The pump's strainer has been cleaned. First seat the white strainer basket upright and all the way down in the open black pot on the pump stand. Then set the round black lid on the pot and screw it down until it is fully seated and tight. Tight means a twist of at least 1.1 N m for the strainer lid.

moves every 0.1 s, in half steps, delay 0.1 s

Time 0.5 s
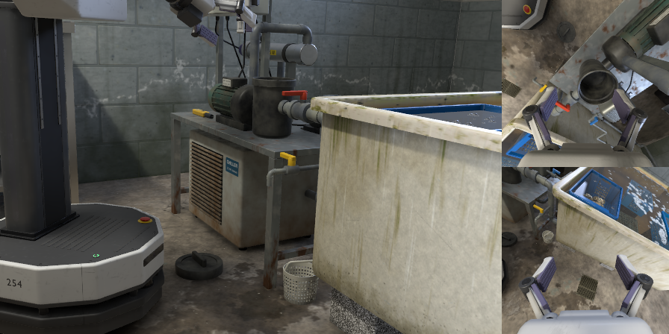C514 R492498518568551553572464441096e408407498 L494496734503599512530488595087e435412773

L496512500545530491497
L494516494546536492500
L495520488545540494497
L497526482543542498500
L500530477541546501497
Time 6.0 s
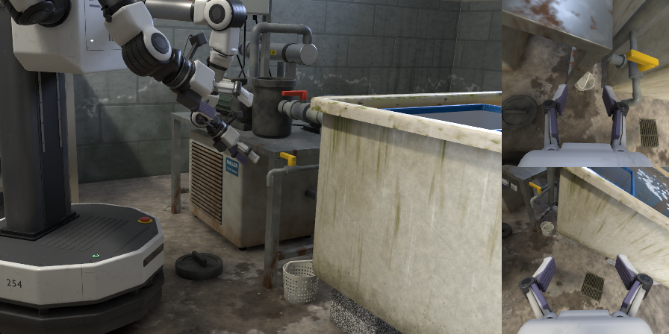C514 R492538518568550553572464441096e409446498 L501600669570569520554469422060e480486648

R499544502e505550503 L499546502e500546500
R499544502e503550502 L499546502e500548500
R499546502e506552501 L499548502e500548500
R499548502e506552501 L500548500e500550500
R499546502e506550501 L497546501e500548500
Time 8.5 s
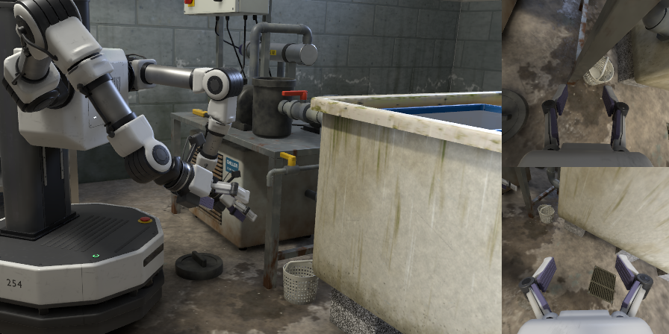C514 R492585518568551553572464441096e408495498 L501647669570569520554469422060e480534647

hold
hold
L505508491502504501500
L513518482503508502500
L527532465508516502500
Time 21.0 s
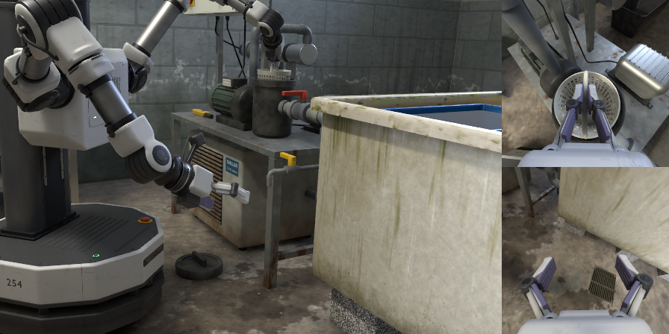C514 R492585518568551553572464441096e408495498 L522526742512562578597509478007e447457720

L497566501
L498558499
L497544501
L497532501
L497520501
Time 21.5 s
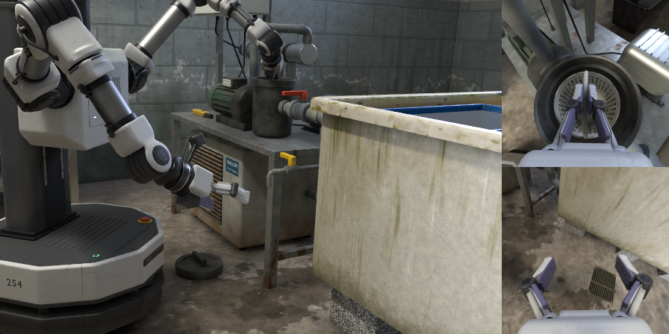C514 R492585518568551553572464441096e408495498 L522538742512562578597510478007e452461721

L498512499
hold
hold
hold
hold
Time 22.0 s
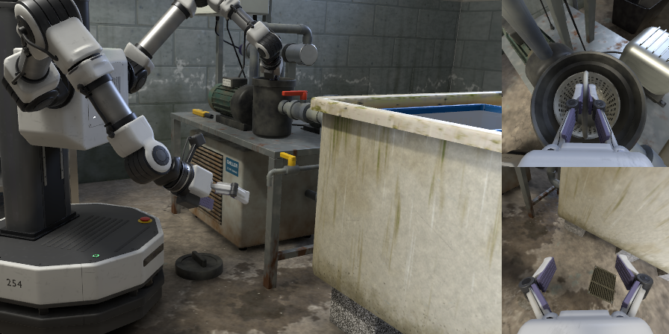C514 R492585518568550553572464441096e409495498 L522540742512562578597509478007e453462720

L499500502500500500500
hold
hold
hold
hold
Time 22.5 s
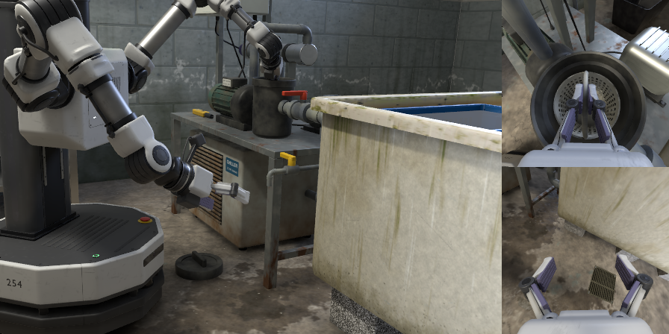C514 R492585518568551553572464441096e408495498 L522540742512561578597509478007e453462720

hold
hold
hold
L499500502500500500527
hold
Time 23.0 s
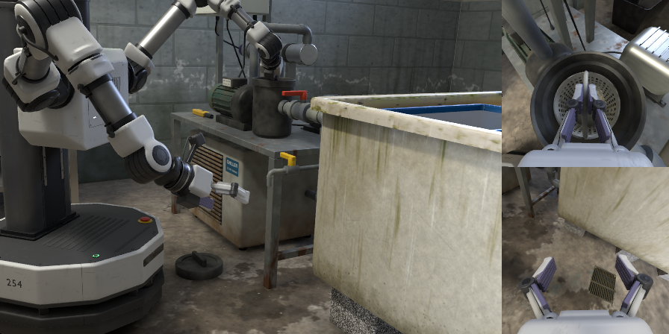C514 R492585518568551553572464441096e408495498 L522540742512561578597509478011e453462720

hold
hold
L498496499
L498492496497500501500
L498484492
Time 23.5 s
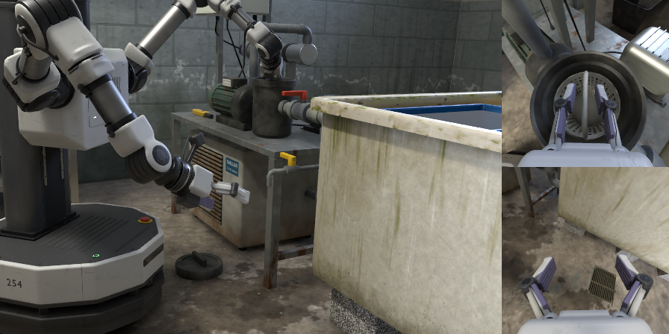C514 R492585518568551553572464441096e408495498 L522539742512562578597509478034e453462720

L496468484
L493452473498500499503
L484442456497498501500
L475442439495496501500
L462456422490494501500
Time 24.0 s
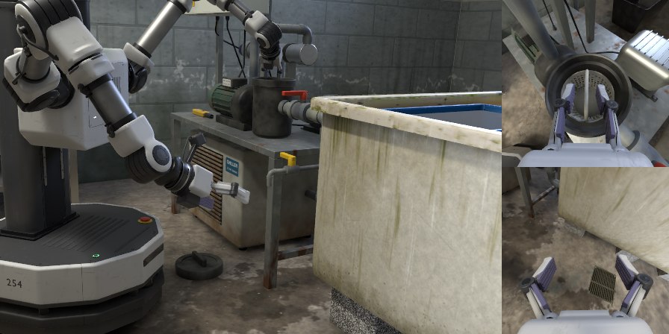C514 R492585518568551553572464441096e408495498 L519529734511563577597509478037e447455712

L453474410487492502500
L443498404486490504500
L439518402484488507504
L435542409485484510500
L437558417484482511504
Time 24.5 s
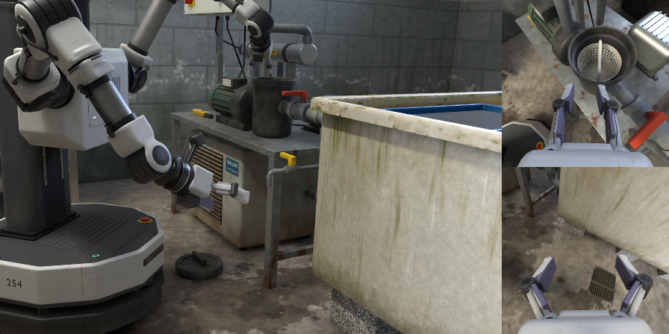C514 R492585518568551553572464441096e409495498 L508528713504570571598510484041e441449695

L440576425485480514500
L442586433484480516500
L444596442484478516500
L449602449482478515503
L452608456480478514500
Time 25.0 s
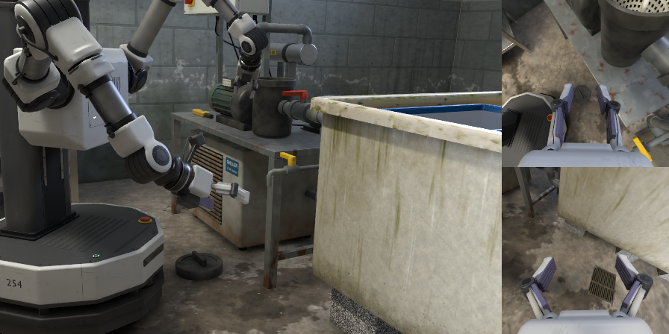C514 R492585518568551553572464441096e409495498 L494547696485577562598520498044e443452678

L452612460479478513500
L456612465478478510500
L457614466476478509503
L460616470474478508500
L462616473474478505500
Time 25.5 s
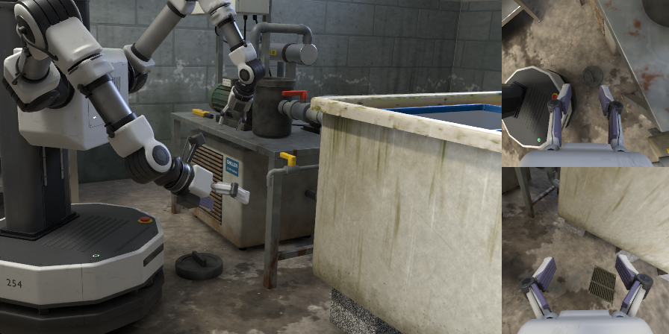C514 R492585518568551553572464441096e408495498 L483576686467584543594530512048e458465672

L462618478473478503500
L464618479474478501504
L465618484473478498500
L468616488474478496500
L467616492474478494500
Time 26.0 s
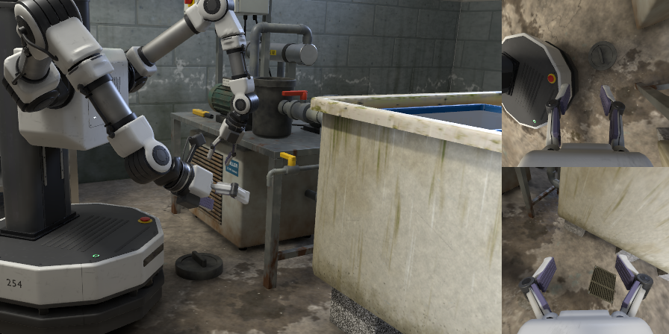C514 R492585518568551553572464441096e408495498 L475605681461590518591535522052e474481678

L468616495475476492503
L470618503478476490500
L471616513482476487500
L473612522487478483500
L474612529491478481503
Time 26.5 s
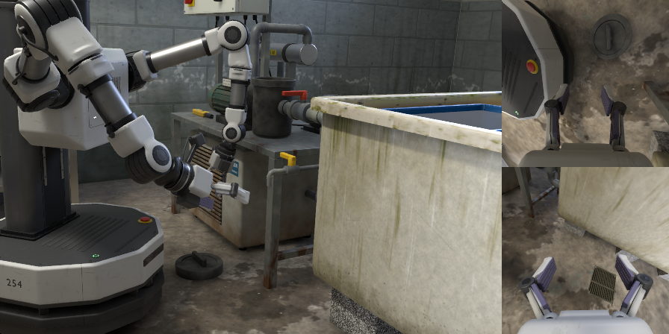C514 R492585518568551553572464441096e408495498 L468634682467594496588532534055e487504691

L475610539496480479500
L475608546500482477500
L476604553504484477500
L477602559507484476500
L481598563509486477500
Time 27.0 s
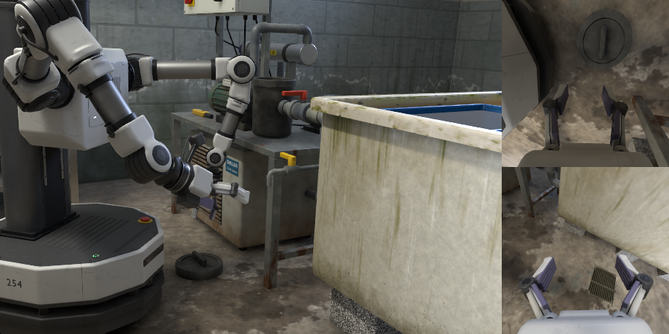C514 R492585518568551553572464441096e408495498 L462658692483598492587519546058e491526701

L483596564510488478503
L487594557511492481500
L490588545509496484500
L493578528506498490500
L496566514
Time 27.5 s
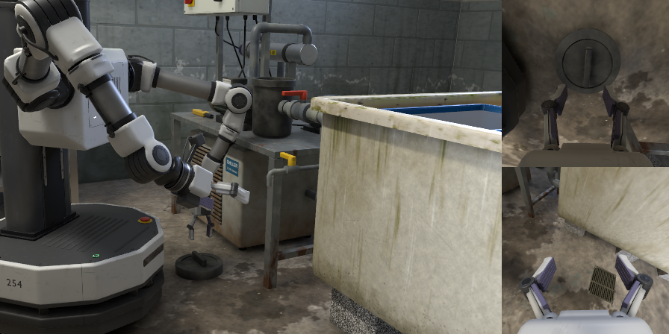C514 R492585518568551553572464441096e408495498 L458682706499600499584502554061e489555706

L498548503
L498530499
L498514499
hold
hold
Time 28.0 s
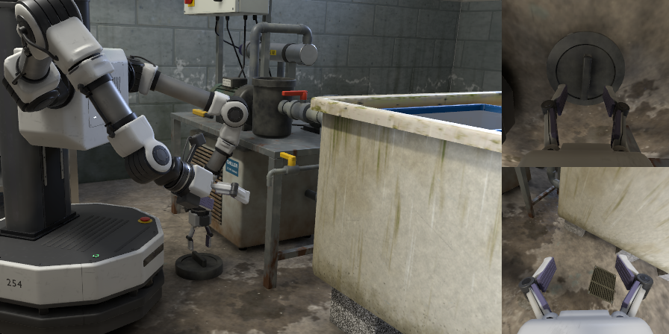C514 R492585518568551553572464441096e409495498 L458690707500600499584501554061e487563704

hold
hold
hold
L501498498
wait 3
L499504502501502498491
L499510502501504498482
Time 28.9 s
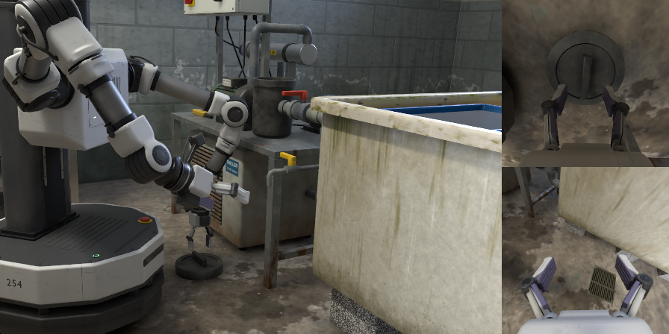C514 R492585518568551553572464441096e408495498 L458690706500600499584501554060e487563703

L498520503498504499500
L500528504498504499491
L499536506498504499500
L498538503
L499534502
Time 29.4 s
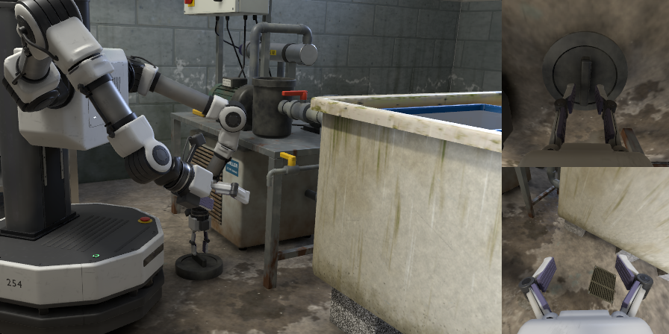C514 R492585518568551553572464441096e408495498 L458696707501600499586500551034e485569702

L500528500
L500520500
L500512500
hold
hold
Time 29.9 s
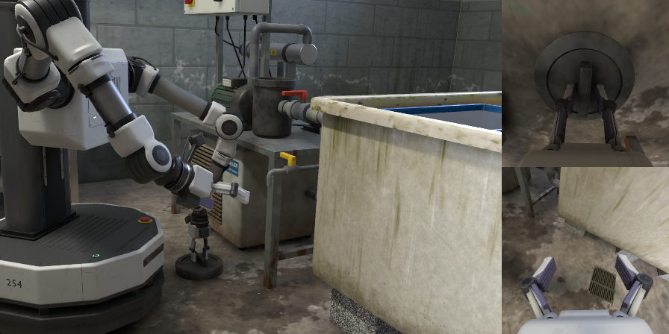C514 R492585518568551553572464441096e409495498 L458702707501600499586500551034e483573701

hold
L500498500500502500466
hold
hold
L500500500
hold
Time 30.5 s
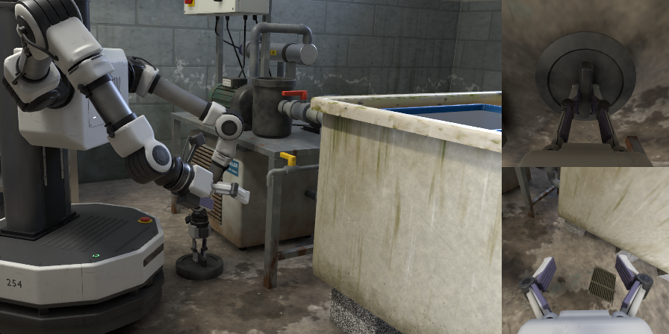C514 R492585518568551553572464441096e409495498 L458702707501600498587500550017e483573701

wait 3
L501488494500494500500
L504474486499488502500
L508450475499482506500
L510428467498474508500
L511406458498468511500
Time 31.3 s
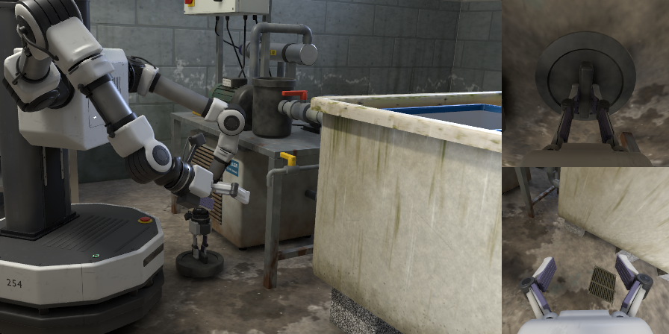C514 R492585518568551553572464441096e409495498 L459696704499600498582502557018e485569700

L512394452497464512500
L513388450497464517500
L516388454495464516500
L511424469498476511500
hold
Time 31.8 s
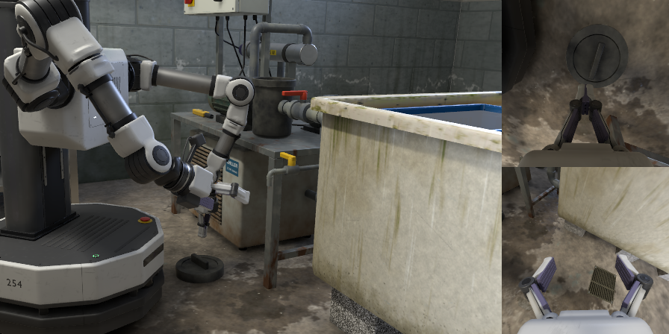C514 R492585518568550553572464441096e409495498 L462669693489599495560511579000e492540697

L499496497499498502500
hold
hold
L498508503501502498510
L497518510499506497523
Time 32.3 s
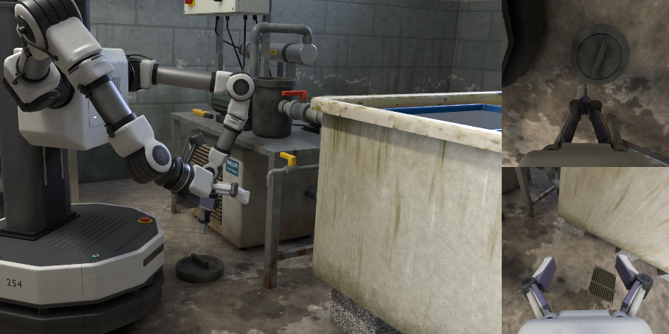C514 R492585518568551553572464441096e408495498 L462669692489599494560511579000e492540697

L494532515500510496500
L492544521501512494526
L492552525503514490500
L491556527502516489519
L489554526502518489500
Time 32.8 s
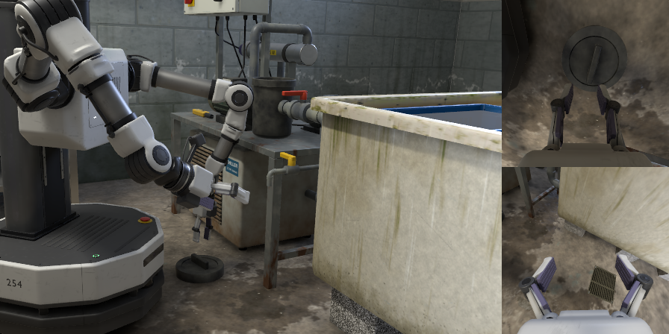C514 R492585518568551553572464441096e408495498 L461680697493600496568507573052e490551698

L491552523503518490493
L493550519503518490500
L496550514502516492485
L498552508503512495500
L498552503
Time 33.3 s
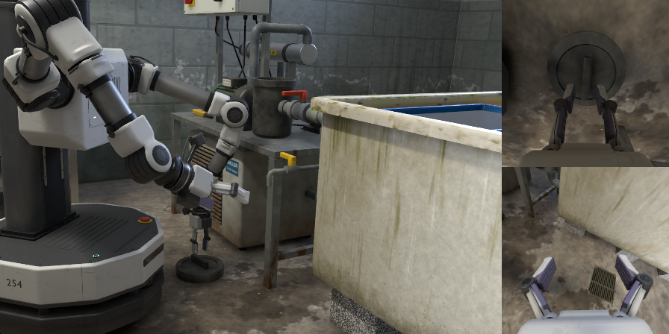C514 R492585518568551553572464441096e408495498 L459691701499600499577501563034e487562698

L500548500502504497500
L500540500
L500526500501500498500
L498516499
hold
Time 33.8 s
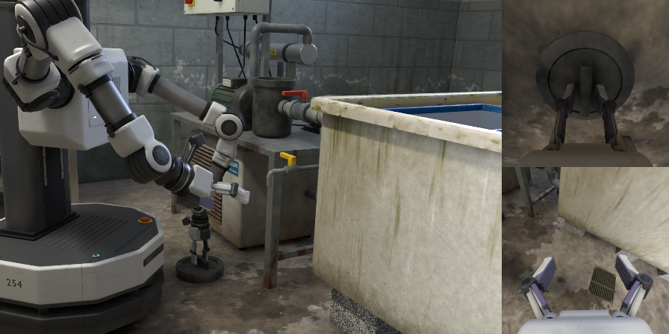C514 R492585518568551553572464441096e409495498 L459701701501600500579499562034e483573695

L500502500
hold
L500500500500500500466
hold
hold
hold
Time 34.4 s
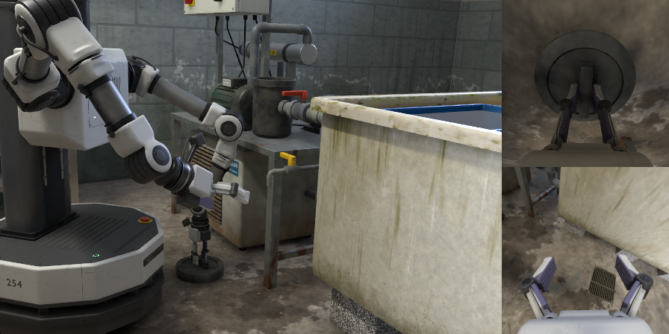C514 R492585518568551553572464441096e408495498 L459702701500600500579499562018e483573694

hold
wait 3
L502486497499496502500
L504472493500492504500
L511446485499484509500
L512426479497478512500
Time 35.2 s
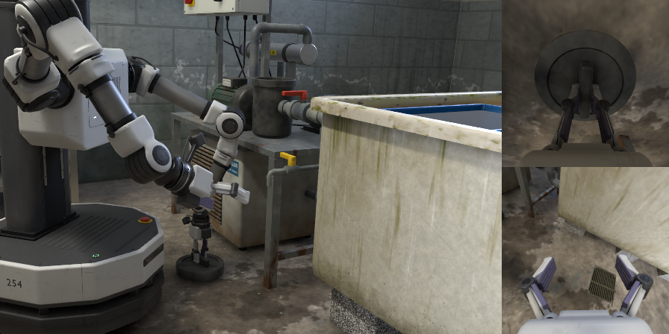C514 R492585518568551553572464441096e408495498 L460697700498600500575502566017e485568694

L516402472496472514500
L516388468497468517500
L519382464497466517500
L519380464497466517500
L520380465498466515500
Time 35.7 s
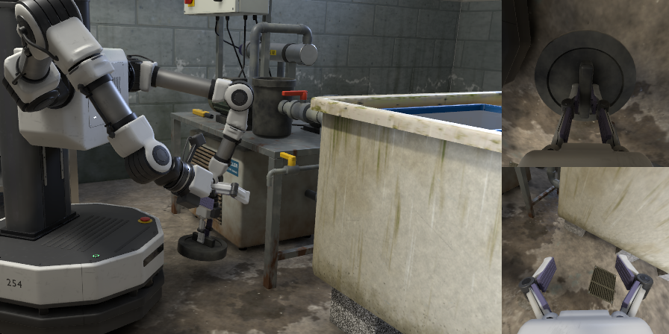C514 R492585518568551553572464441096e408495498 L464672692486599496555511583017e492542695

L521378468501466514500
L521378468501466514500
L520378470502468513500
L521378475505470512500
L520378482506470510500
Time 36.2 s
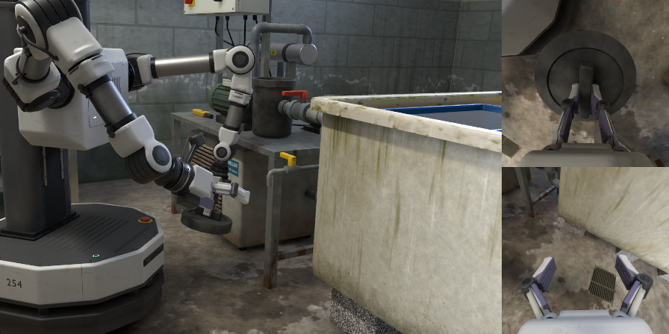C514 R492585518568551553572464441096e408495498 L469643684477597493529514595017e490512695

L521376484508470510500
L520376486509470508500
L520378489509470508500
L519378491510470506500
L520378493513470505500
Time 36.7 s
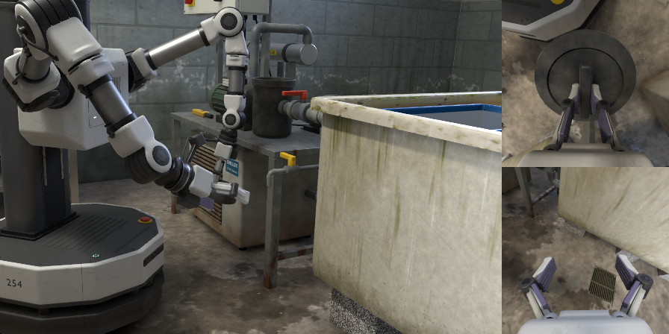C514 R492585518568550553572464441096e408495498 L474616681473596493506509599017e481489696

L519378495514468504500
L520376498514468504500
L521374500514468504500
L521376503515468502500
L520376505515466502500
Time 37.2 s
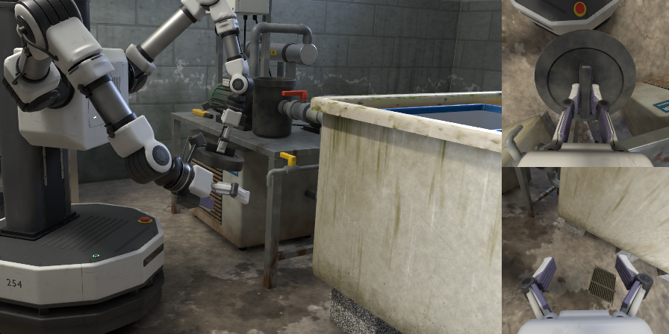C514 R492585518568550553572464441096e409495498 L479584680472596498478496597017e460463699

L519376507517466503500
L520376509517466503500
L522376513517464503500
L523378516515464502500
L524378519517464503500
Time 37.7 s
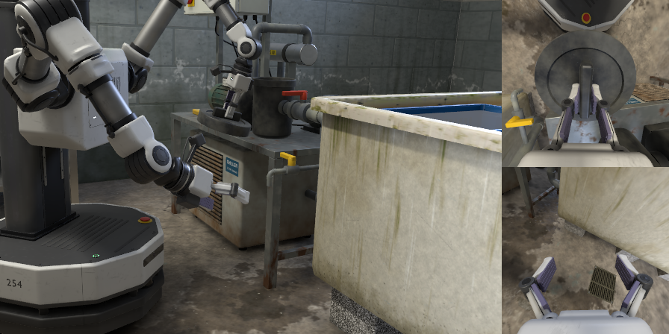C514 R492585518568550553572464441096e409495498 L484555682470595502451483585017e444451702

L524378523517462503500
L528380528517462503500
L533382535518460501500
L537390543516460500500
L541396552516458496500
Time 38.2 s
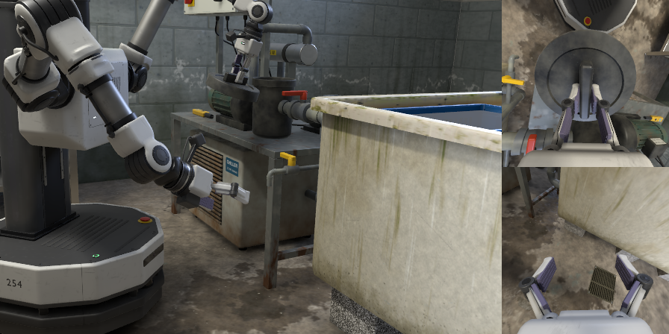C514 R492585518568550553572464441096e409495498 L491527689468594505427472563017e437448707

L548408565514456492500
L553424575513454486500
L560444588510454483500
L563462597508454479500
L562482604506456478500
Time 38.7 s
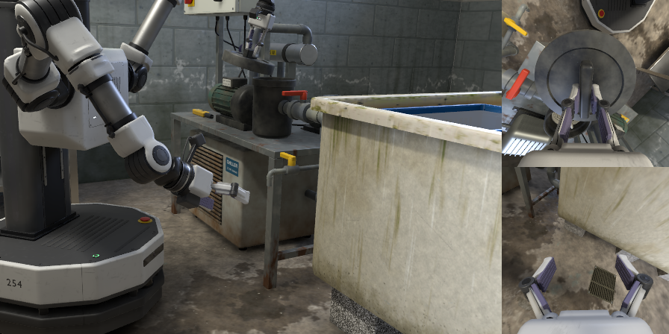C514 R492585518568551553572464441096e409495498 L504510707476597502407477529017e438452719

L562496608504458477500
L561512610503460479500
L557522608503460479500
L552528598502464480500
L543526585503470483500
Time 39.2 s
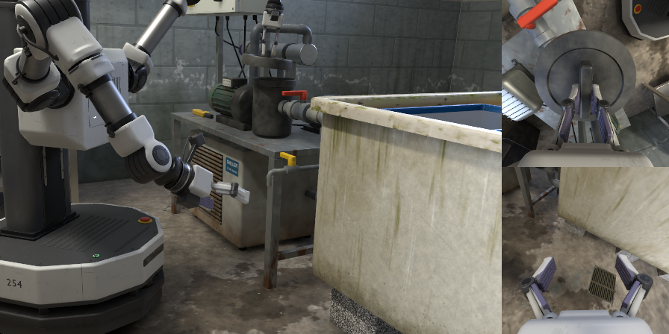C514 R492585518568551553572464441096e409495498 L517513732493600498400493496017e442462735

L530520564503478488500
L519514543502484492500
L510506522
L504500509502496497500
hold
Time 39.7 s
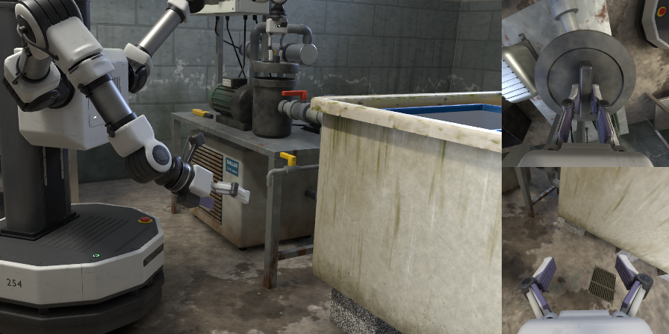C514 R492585518568551553572464441096e408495498 L522517742499600498401499485017e444466740

hold
hold
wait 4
L496502500
L496506500
L496514500
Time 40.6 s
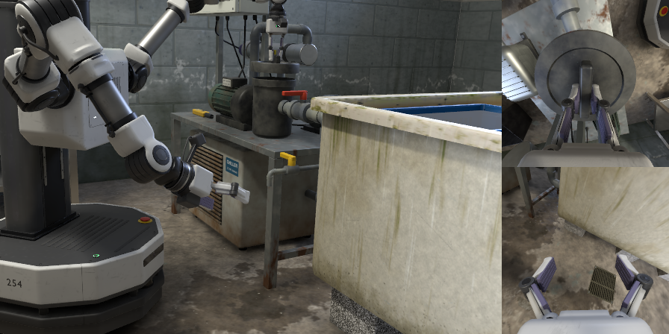C514 R492585518568551553572464441096e409495498 L522517742500600499401499484017e443466741

L497518501
L497526501
L497528501499500497500
L496528500
L497522498
